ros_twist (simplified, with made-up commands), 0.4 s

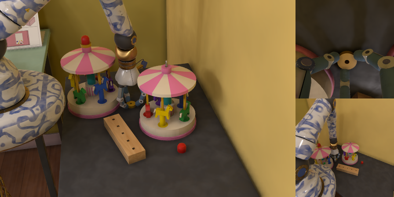R 442 175 15, -1 1 -100, 22 -98 -1, 29, tips 0 -19 147, 23 13 147, -19 11 147. Base. Camera 339 -945 759, 12 83 -55, 98 -18 -4

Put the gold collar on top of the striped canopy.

twist: {linear: {x: 0.024, y: 0.009, z: 0.036}, angular: {x: 0.00, y: 0.00, z: 0.00}}
gripper: {position: 0.014}
thumb: {thumb_x: 0.000, thumb_y: 0.000, thumb_z: 0.000}
index: {index_x: 0.000, index_y: 0.000, index_z: 0.000}
middle: {middle_x: 0.000, middle_y: 0.000, middle_z: 0.000}
cmd_vel: {linear: {x: 0.000, y: 0.000}, angular: {z: 0.000}}
